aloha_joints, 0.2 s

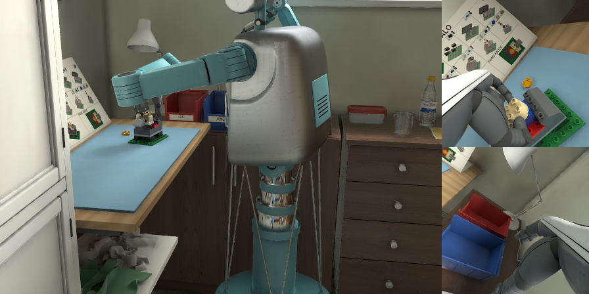R joints -3 69 72 126 91 -115 17, 299 -468 284, 0 0 -100, 100 0 0, 96, tips 15 -12 123, 21 106 124, 4 106 125. L joints 83 41 -82 132 42 -96 88, 450 127 89, 0 0 -100, -100 -4 0, 15, tips 17 -26 106, 17 -67 107, 6 -45 63. Torso joints 272. Base. Camera -590 1696 557, 41 -86 -29, -90 -43 0
[1.453, 0.711, -1.427, 2.297, 0.740, -1.674, 1.528, 0.16, 0.017, -0.026, 0.106, 0.017, -0.067, 0.107, 0.006, -0.045, 0.063, -0.061, 1.196, 1.258, 2.207, 1.583, -2.000, 0.304, 1.00, 0.015, -0.012, 0.123, 0.021, 0.106, 0.124, 0.004, 0.106, 0.125, 0.272, 0.000, 0.000, 0.000]

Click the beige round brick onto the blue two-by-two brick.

[1.431, 0.717, -1.443, 2.300, 0.715, -1.663, 1.533, 0.00, 0.018, -0.034, 0.104, 0.018, -0.058, 0.104, 0.006, -0.044, 0.064, -0.061, 1.199, 1.256, 2.206, 1.584, -1.999, 0.306, 1.00, 0.015, -0.012, 0.123, 0.021, 0.106, 0.124, 0.004, 0.106, 0.125, 0.272, 0.000, 0.000, 0.000]
